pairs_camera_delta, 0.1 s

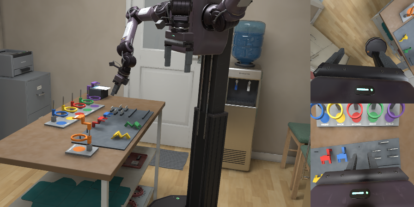R -238 -63 1947, -44 83 34, 25 -25 93, 32. L 78 -134 1196, -5 96 28, -53 -26 80, 110. Base. Camera 661, 5 -96 -28

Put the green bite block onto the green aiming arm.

R: position x=+37 y=+31 z=-37 rotation rx=+0.7 ry=-1.7 rz=+2.4 | L: position x=+0 y=+0 z=+0 | base forward=+0 left=+0 turn_left=+0.0
